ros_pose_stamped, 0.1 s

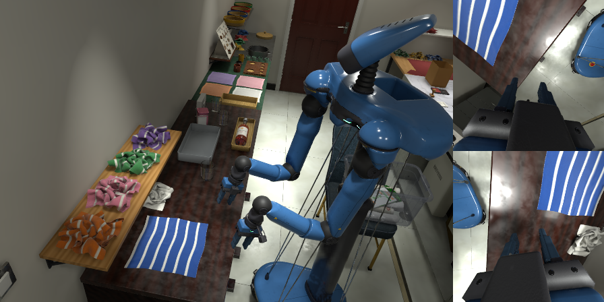R 486 -133 122, 31 0 -95, 95 0 31, 44. L 486 131 122, 31 0 -95, -95 0 -31, 44. Base. Camera 846 1013 1247, -24 -79 -57, -97 24 7
right_pose: {position: {x: 0.4860, y: -0.1330, z: 0.1219}, orientation: {x: 0.699, y: 0.698, z: 0.112, w: 0.111}}
right_gripper: {position: 0.0440}
left_pose: {position: {x: 0.4856, y: 0.1315, z: 0.1216}, orientation: {x: -0.698, y: 0.698, z: -0.112, w: 0.112}}
left_gripper: {position: 0.0440}
base: {forward: 0.0000, left: 0.0000, turn_left: 0.000}

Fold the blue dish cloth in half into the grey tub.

right_pose: {position: {x: 0.4862, y: -0.1319, z: 0.1216}, orientation: {x: 0.699, y: 0.698, z: 0.112, w: 0.112}}
left_pose: {position: {x: 0.4862, y: 0.1323, z: 0.1212}, orientation: {x: -0.699, y: 0.698, z: -0.112, w: 0.111}}
base: {forward: 0.0084, left: 0.0166, turn_left: -0.027}
